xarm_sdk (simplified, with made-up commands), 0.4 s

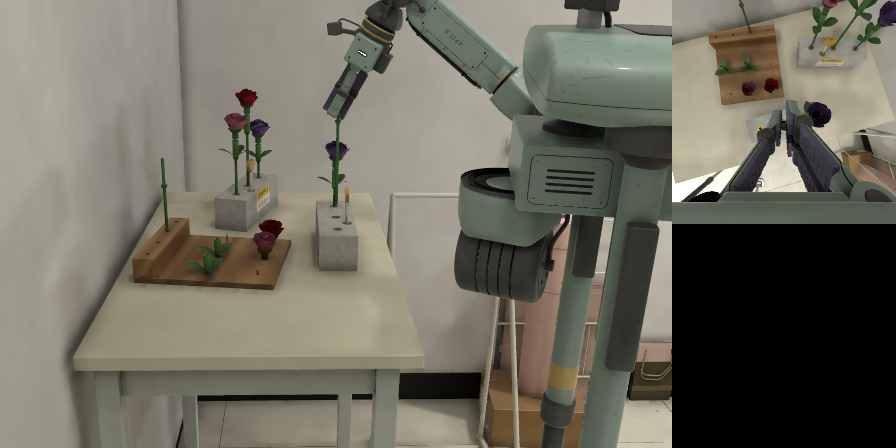R 528 -424 288, 46 -4 -89, -6 -100 1, 4. Base. Camera 306 953 531, 15 -93 -32, -99 -16 2
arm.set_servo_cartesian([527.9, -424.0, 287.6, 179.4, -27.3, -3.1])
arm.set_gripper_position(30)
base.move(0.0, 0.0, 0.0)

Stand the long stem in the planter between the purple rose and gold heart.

arm.set_servo_cartesian([528.3, -423.8, 250.5, 179.4, -27.3, -3.1])
arm.set_gripper_position(3)
base.move(-0.1, -0.2, 0.0)
